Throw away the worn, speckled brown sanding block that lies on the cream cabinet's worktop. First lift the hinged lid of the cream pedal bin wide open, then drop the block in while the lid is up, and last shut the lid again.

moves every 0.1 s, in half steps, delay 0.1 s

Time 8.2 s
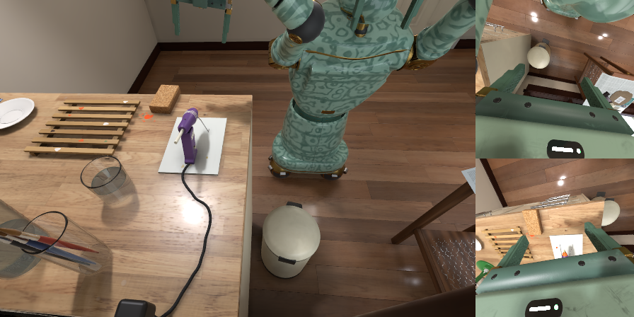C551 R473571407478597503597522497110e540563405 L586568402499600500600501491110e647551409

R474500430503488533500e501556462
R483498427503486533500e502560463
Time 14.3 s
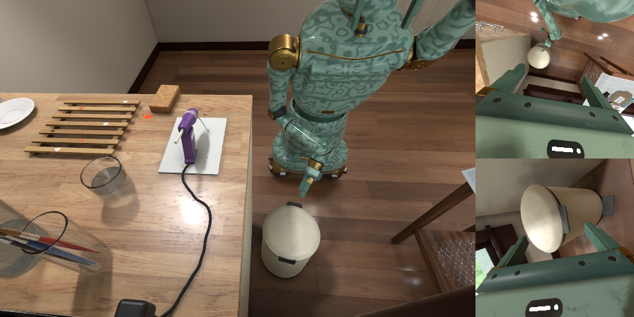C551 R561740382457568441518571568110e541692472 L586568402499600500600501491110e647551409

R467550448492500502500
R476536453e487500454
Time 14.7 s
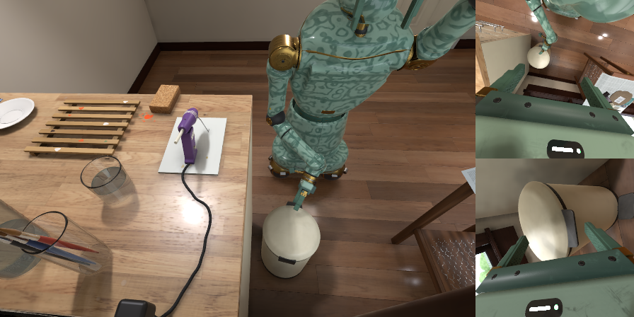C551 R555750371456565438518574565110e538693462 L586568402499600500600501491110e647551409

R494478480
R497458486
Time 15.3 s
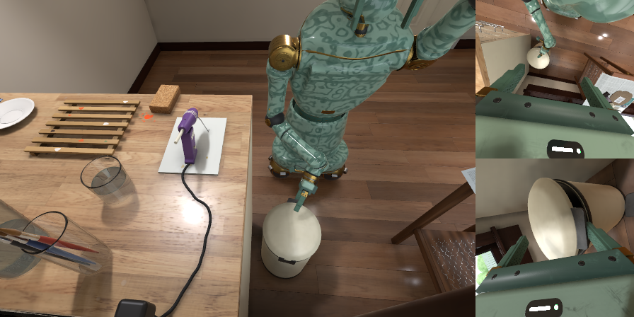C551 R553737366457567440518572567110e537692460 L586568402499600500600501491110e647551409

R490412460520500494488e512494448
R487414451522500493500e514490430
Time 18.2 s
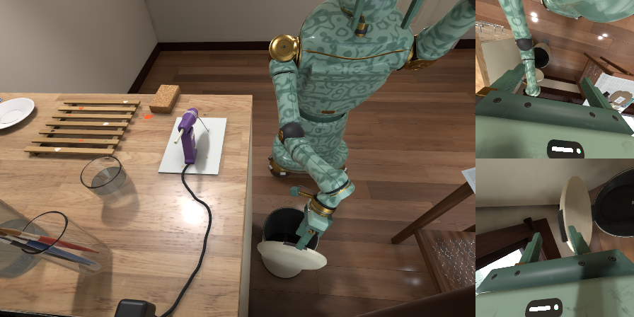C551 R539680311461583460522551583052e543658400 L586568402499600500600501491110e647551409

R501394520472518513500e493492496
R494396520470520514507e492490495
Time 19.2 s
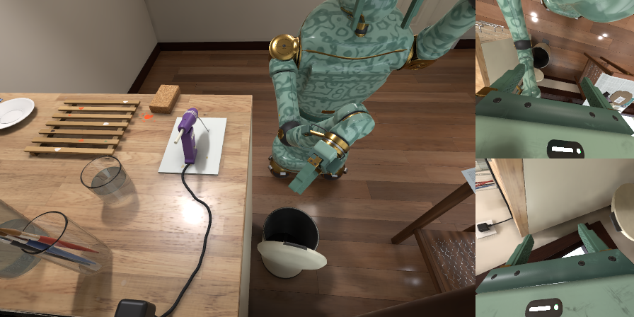C551 R529626325433549445534587536087e543654397 L586568402499600500600501491110e647551409

R443406544478520497500
R440410545480520494506
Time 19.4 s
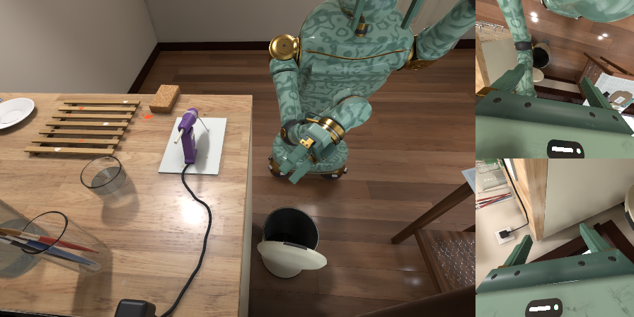C551 R523616329430545445537589526093e544651396 L586568402499600500600501491110e647551409

R436414547479520491500
R435420548480520490505
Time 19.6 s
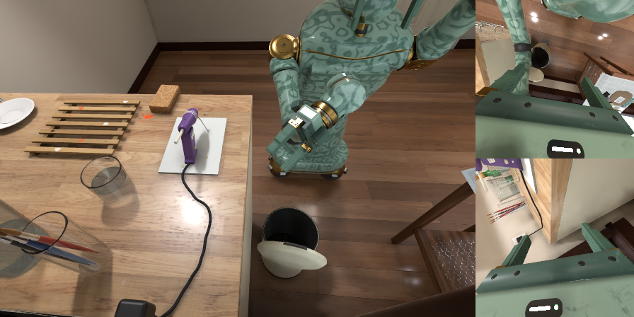C551 R516606334427543447541590517099e545647394 L586568402499600500600501491110e647551409

R431422551483520489500
R432428554485518486506
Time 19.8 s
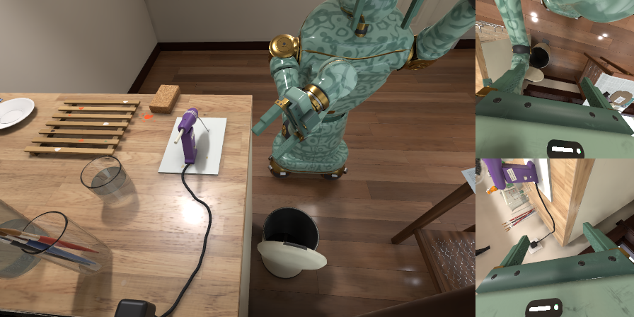C551 R509598339425543449546589507104e544643392 L586568402499600500600501491110e647551409

R429436559486518484500
R426444562489518481500
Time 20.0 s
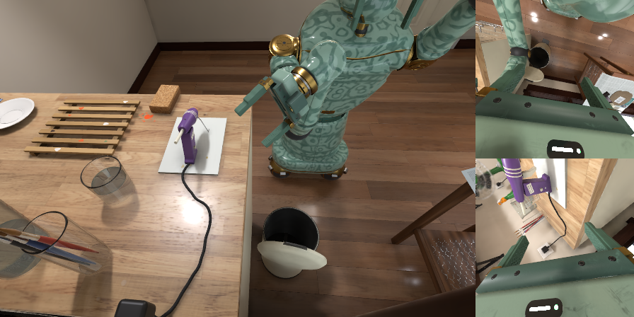C551 R502590345424544452551586499110e544636390 L586568402499600500600501491110e647551409

R423450564491518477500
R423460567493518474500
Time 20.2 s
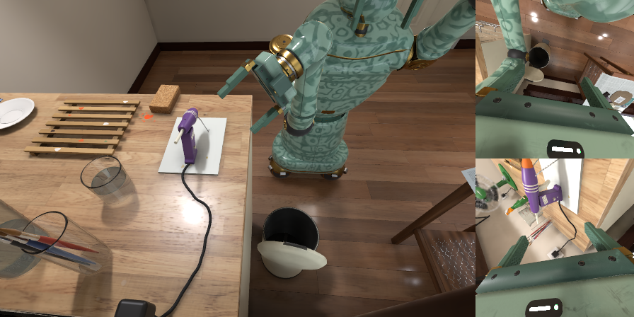C551 R494585351425548455557582492110e544630388 L586568402499600500600501491110e647551409

R424472570494516472500
R425482571496514469500
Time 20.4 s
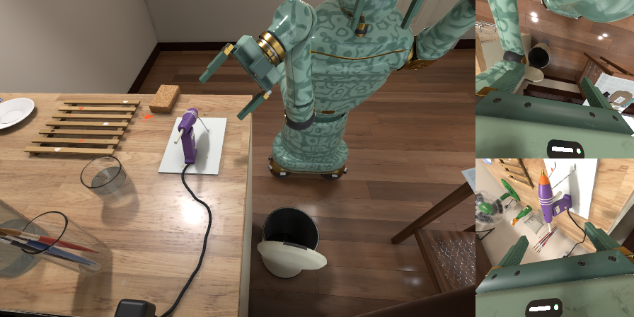C551 R485580358427554458564576486110e543621387 L586568402499600500600501491110e647551409

R428490575498510466500
R431498577500508464500
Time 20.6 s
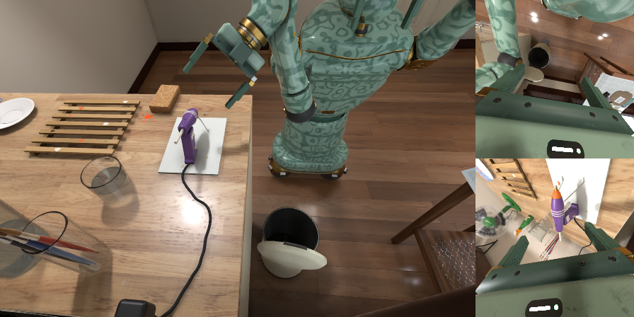C551 R477579365432562461571568482110e541612386 L586568402499600500600501491110e647551409

R435506575502506463500
R438514574503506462500e473402523
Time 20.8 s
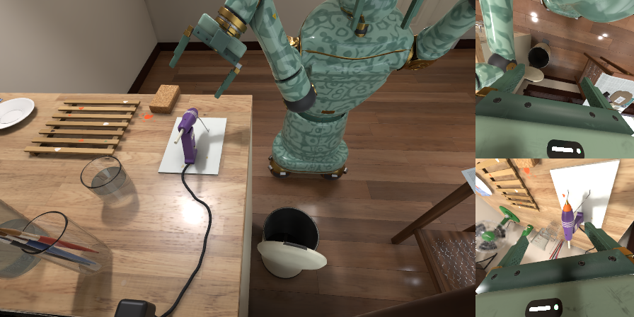C551 R470579373440570462580557480110e539602387 L586568402499600500600501491110e647551409

R442518574503504462500
R444520576504502464500
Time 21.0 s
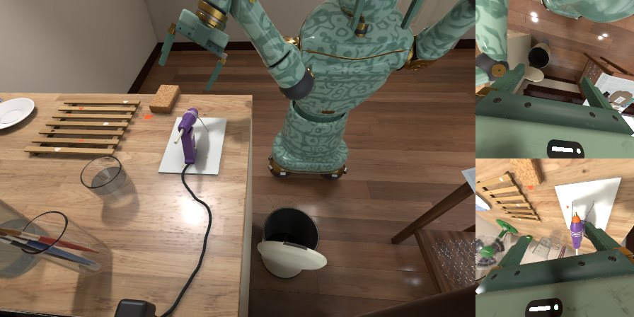C551 R463581380450579464587545479110e536592389 L586568402499600500600501491110e647551409

R444524576504500464500
R445528577502498463500
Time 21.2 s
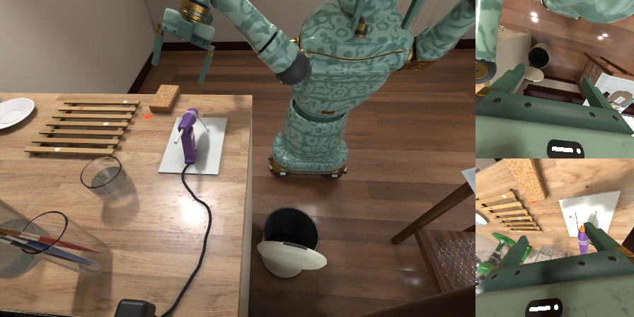C551 R457583388462586465592533480110e531583393 L586568402499600500600501491110e647551409

R446530579501496465500
R449528574502496468500
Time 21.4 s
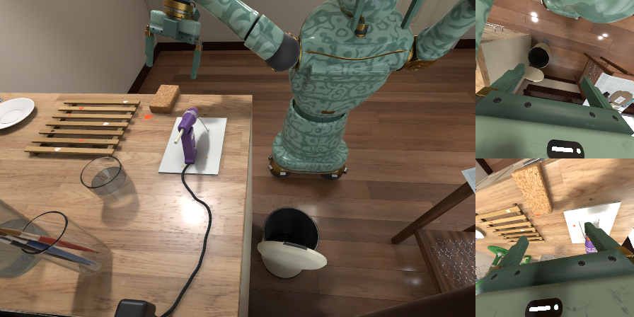C551 R451586396474590466596520481110e524575398 L586568402499600500600501491110e647551409

R462522559501498477500
R473514542499500483500
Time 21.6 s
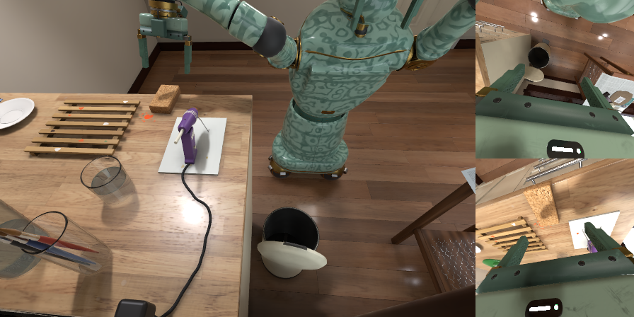C551 R445590404487593466598508483110e516569405 L586568402499600500600501491110e647551409

R486506522
hold
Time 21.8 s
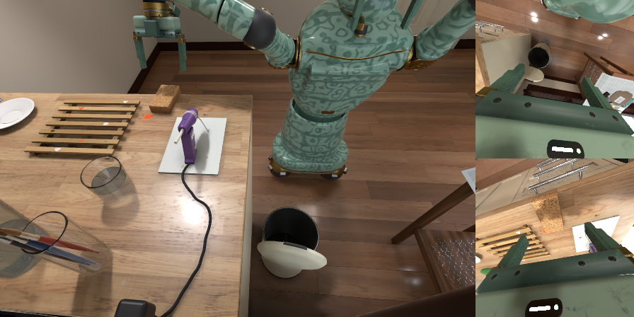C551 R442592409493594466599501483110e511567409 L586568402499600500600501491110e647551409

hold
hold
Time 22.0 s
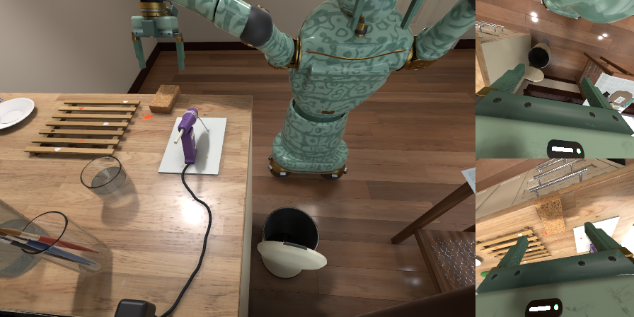C551 R441592410494594466599500483110e509567410 L586568402499600500600501491110e647551409

hold
hold
R502498501
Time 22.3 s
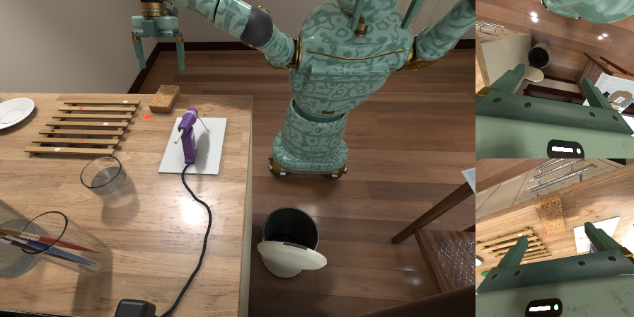C551 R441592409494594466599500483110e510567409 L586568402499600500600501491110e647551409

R502498504
hold
hold
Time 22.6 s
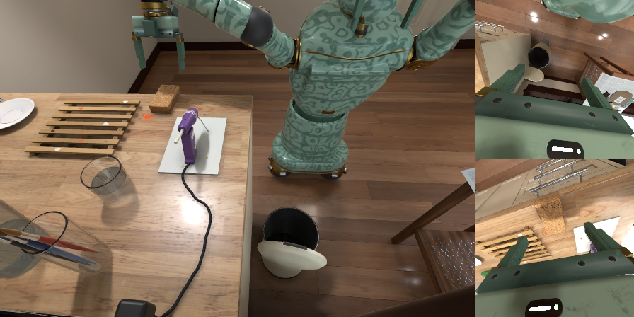C551 R441592410494594466599500483110e510567409 L586568402499600500600501491110e647551409

hold
R498514496500500500496
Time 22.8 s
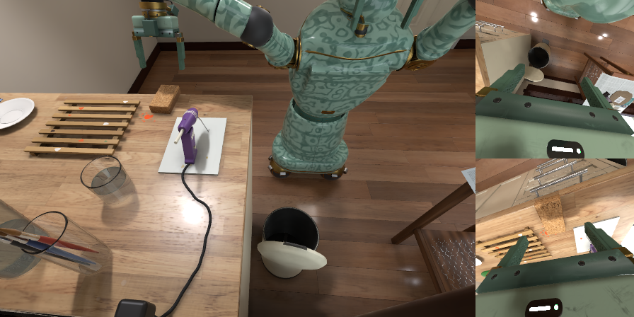C551 R441592410494594466599500483110e510567409 L586568402499600500600501491110e647551409

R495530490500500500486
R492552483
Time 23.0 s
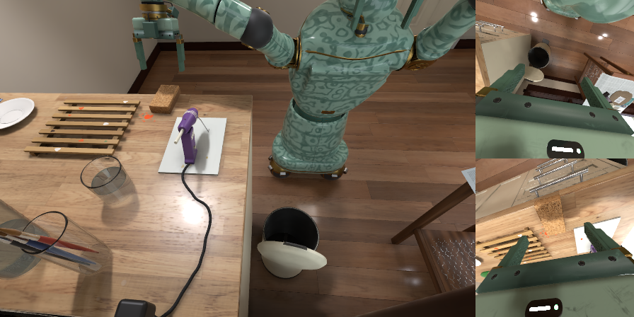C551 R441594409494594466599500483096e510568409 L586568402499600500600501491110e647551409

R491564477501502498491
R491568477
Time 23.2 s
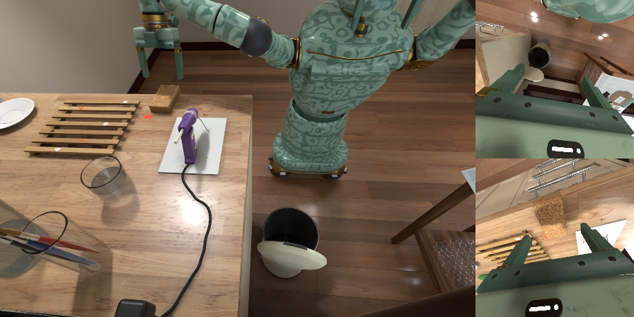C551 R440600407494594466599500483087e509572406 L586568402499600500600501491110e647551409

R493560481500500500495
R495546485
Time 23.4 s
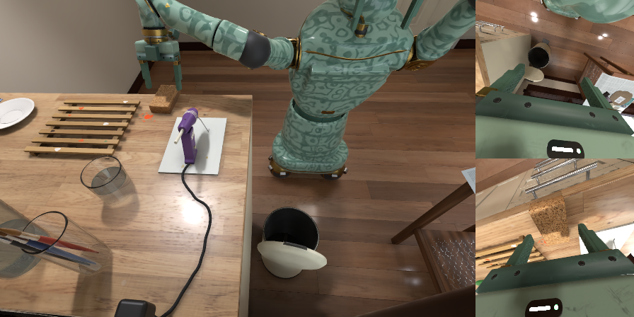C551 R439607404494594467598500482082e508578402 L586568402499600500600501491110e647551409

R498532489
R499518494
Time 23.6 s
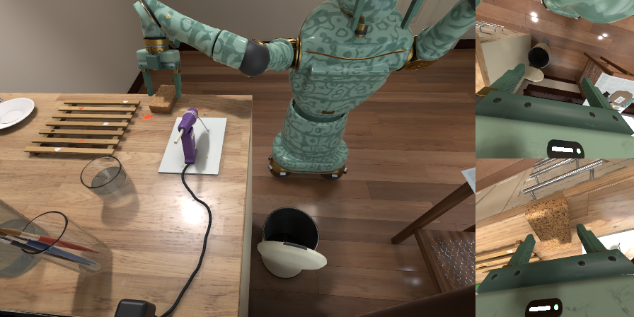C551 R439612403494594467598500483082e508582400 L586568402499600500600501491110e647551409

hold
hold
